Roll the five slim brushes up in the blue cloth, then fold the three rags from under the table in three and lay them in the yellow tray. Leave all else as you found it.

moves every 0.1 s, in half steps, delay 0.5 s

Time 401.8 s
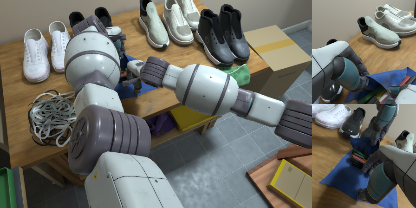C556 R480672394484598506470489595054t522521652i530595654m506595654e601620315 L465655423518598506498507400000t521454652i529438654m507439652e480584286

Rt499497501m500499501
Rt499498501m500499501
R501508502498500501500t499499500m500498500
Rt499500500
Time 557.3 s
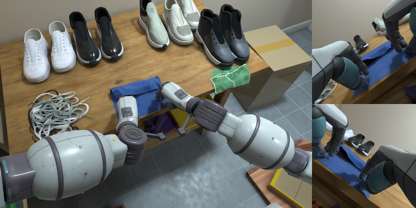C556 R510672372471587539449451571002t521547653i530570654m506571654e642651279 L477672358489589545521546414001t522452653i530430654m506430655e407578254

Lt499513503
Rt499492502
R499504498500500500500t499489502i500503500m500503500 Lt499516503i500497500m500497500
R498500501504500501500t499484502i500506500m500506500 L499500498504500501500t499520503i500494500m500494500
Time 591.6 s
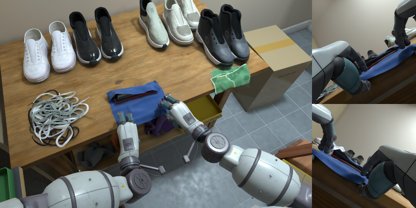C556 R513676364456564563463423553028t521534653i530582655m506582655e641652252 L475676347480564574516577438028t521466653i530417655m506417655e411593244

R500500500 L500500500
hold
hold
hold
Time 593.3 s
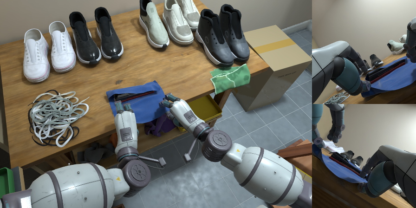C556 R513673364456564563463423553012t521541653i530573655m505572655e642652252 L473661352481565574516576437028t521466653i529418655m506417655e406583245

Rt500505500m500496500 L481500570496500499500e510492539
Rt500506500 L481504570496500499500e512494540
Rt500505498i500494498 L485508567496500499500e514498540
Rt501511497i499491497m501497499 L487518548e513504530
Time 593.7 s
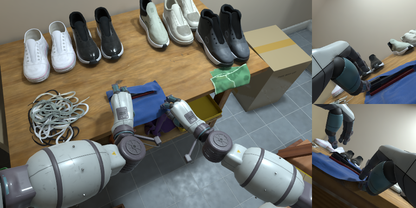C556 R514674363456564562463424553000t522546653i530566655m505565654e643652251 L470657367482568571517573434028t521466653i529418655m506417655e407580252

Rt502516494i499487495m501495497 L492522523e511510517
Rt502518494i499487495 L497518505
hold
Rt502518494
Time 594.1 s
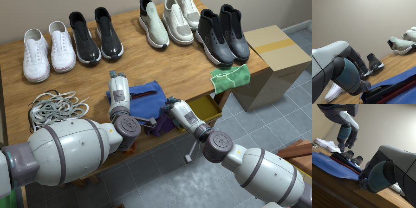C556 R514674363456564563463424553000t521547655i530565656m505561655e643652251 L467658382482570569518571432028t521466653i529418655m506417655e409579261

hold
hold
hold
hold
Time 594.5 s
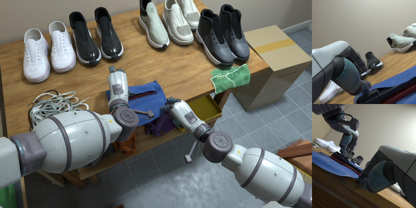C556 R514674363456564562463424553000t521547654i530564655m506560654e643652251 L466661387482571568518571432028t521466653i529418655m506417655e411580263

hold
hold
L500502500
hold
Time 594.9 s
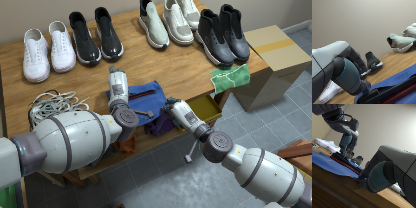C556 R514674363456564563463424553000t521547654i531564655m506560654e643652251 L466661387482571568518571432028t521466653i529418655m506417655e411580263

L500502500
hold
hold
hold
Lt499502500
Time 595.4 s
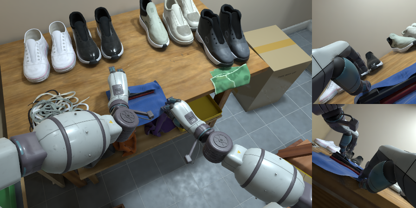C556 R514674363456564563463424553000t521547654i531564655m506560654e643652251 L465661387482571568518571432028t522466653i529418655m506417655e411580263

L500502500
hold
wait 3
L501502496t500503500
L503502491
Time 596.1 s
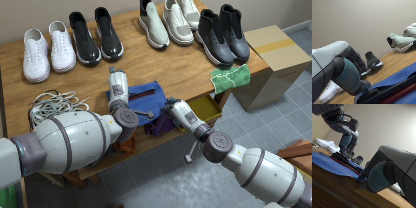C556 R514674363456564563463424553000t521547654i531564655m506560654e643652251 L466661386482571568518571432027t521465653i529418655m506417655e411580263

L507502488
L507502488
L507502488t500504501
L507500488
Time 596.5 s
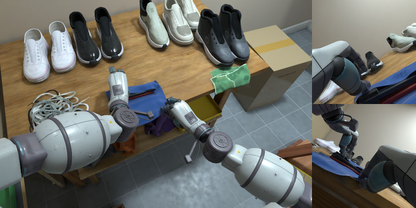C556 R514674363456564563463424553000t521547654i531564655m506560654e643652251 L466661386482571568518571432027t521465653i529418655m506417655e411580263

L506502492
Lt500506502
hold
hold
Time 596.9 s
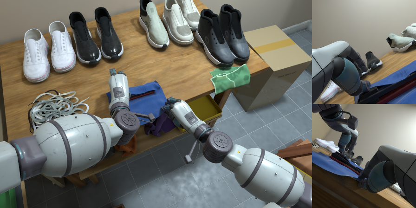C556 R514674363456564563463424553000t521547654i531564655m506560654e643652251 L467661384482571568518571432027t521465652i529418655m506417655e411581261

Lt500506501
Lt500504500
hold
Lt500501500
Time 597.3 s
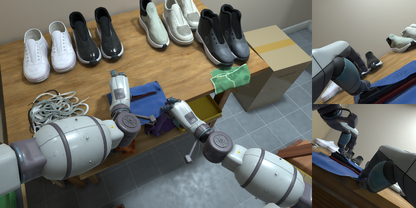C556 R514674363456564563463424553000t521547654i531564655m506560654e643652251 L467661382482571568518571432025t521464653i529418655m506417655e410581261

L500500500
Lt501500500
Lt501499500
hold
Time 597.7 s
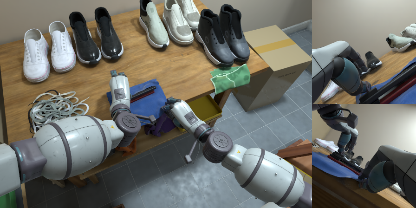C556 R514674363456564563463424553000t521547654i531564655m506560654e643652251 L467662382482571568518571432031t521469654i529418655m506417655e410581261

Lt500499500
Lt500499500
Lt500499499
Lt500499499
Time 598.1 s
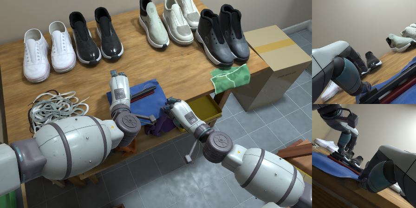C556 R514674363456564563463424553000t521547654i531564655m506560654e643652251 L467662382482571568518571431031t521469654i529418655m506417655e410581261

hold
Lt499499500
hold
L500498500
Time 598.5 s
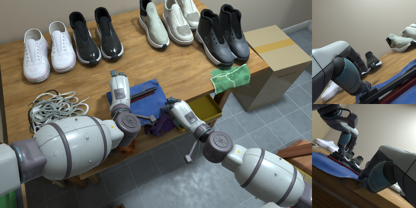C556 R514674363456564563463424553000t521547654i531564655m506560654e643652251 L467662382482571568518571432030t522468654i529418655m506417655e410581261

L500490500e497490505
L500482500498500499500
L499478498493498498500
L502480493486496496500
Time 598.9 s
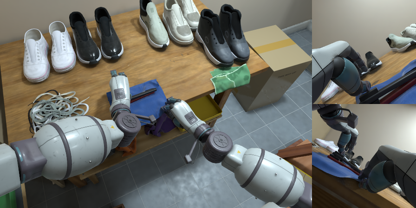C556 R514674363456564563463424553000t521547654i531564655m506560654e643652251 L467662382482571568518571432028t521466653i529418655m506417655e410581261

L506484486480496496500
L509490481475496495500
L510494478475494493500e492466507
L508496479475494493500
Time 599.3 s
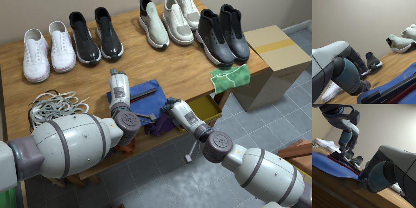C556 R514674363456564563463424553000t521547654i531564655m506560654e643652251 L467659382482572567518570431028t521466653i529418655m506417655e410579261

L507498483473494493500
L507502488473494493500
L507502494473494493500
L505506494473494493500e502472529
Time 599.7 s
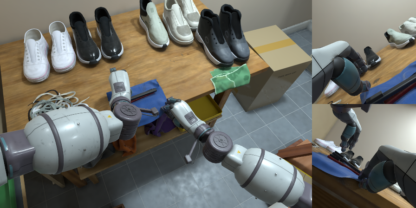C556 R514674363456564563463423553000t521547654i531564655m506560654e643652251 L468657379483581556523558422028t521466653i529418655m506417655e408574260

L505506496474494495500
L503508497475494495500
L504504499482496495500
L502502499489498497500
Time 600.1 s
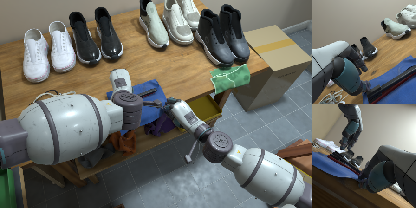C556 R514674363456564563463424553000t521547654i531564655m506560654e643652251 L470657374485592536530539413028t521466653i529418655m506417655e407567264

hold
hold
hold
L499504498498500501500t500498500i500503499m500503499
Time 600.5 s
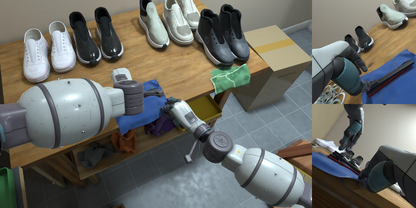C556 R514674363456564563463423553000t521547654i531564655m506560654e643652251 L471659373488597520534523409028t521466653i529418655m506417655e408563269

L501510498m500502499
L501514498498500499500t500499500i500502500m500502500e504500505
L503516495498500499500t500499500
L501514496498500499500t501494498i500503499m500502499
L503520495496500499500t501500500i500501500m500501500
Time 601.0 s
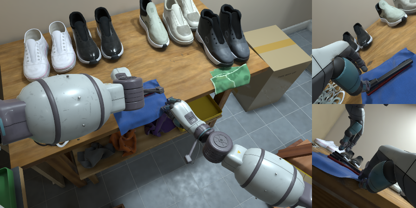C556 R514674363456564563463424553000t521547654i531564655m506560654e643652251 L471659373488598518534521408028t521466653i529418655m506417655e408562270

L502516499t500496499i500503499m500502499
L500516500t500493499i500505499m500503499
L500514500t499502501i500499500m500500501
L500510500m500499501
